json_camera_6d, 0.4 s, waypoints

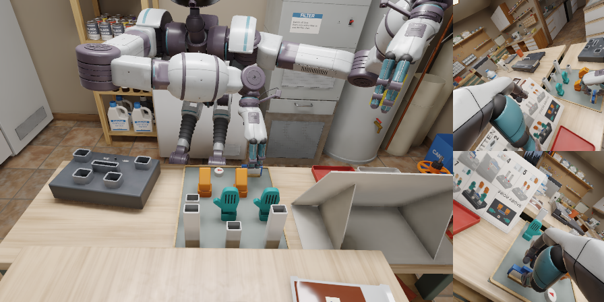R 87 28 876, -5 84 54, 4 54 -84, 20, tips 22 38 153, 34 78 155, 9 78 155. L 390 -145 665, -5 81 59, 52 -48 71, 119, tips 22 14 152, 30 -130 154, 6 -130 154. Base. Camera 608, 5 -81 -59
{"right": {"position": [0.087, 0.028, 0.876], "rotation": [0.998, 0.024, 0.059, 0.036, 0.544, -0.838], "gripper": 0.020, "thumb": [0.022, 0.038, 0.153], "index": [0.034, 0.078, 0.155], "middle": [0.009, 0.078, 0.155]}, "left": {"position": [0.390, -0.145, 0.665], "rotation": [-0.850, -0.343, 0.399, 0.524, -0.477, 0.706], "gripper": 0.119, "thumb": [0.022, 0.014, 0.152], "index": [0.030, -0.130, 0.154], "middle": [0.006, -0.130, 0.154]}, "base": [0.000, 0.000, 0.000]}

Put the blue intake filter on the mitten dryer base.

{"right": {"position": [0.087, 0.033, 0.879], "rotation": [0.998, 0.022, 0.063, 0.041, 0.541, -0.840], "gripper": 0.004, "thumb": [0.021, 0.045, 0.153], "index": [0.034, 0.068, 0.155], "middle": [0.009, 0.068, 0.155]}, "left": {"position": [0.390, -0.145, 0.665], "rotation": [-0.850, -0.343, 0.399, 0.524, -0.477, 0.706], "gripper": 0.119, "thumb": [0.022, 0.014, 0.152], "index": [0.030, -0.130, 0.154], "middle": [0.006, -0.130, 0.154]}, "base": [0.000, 0.000, 0.000]}
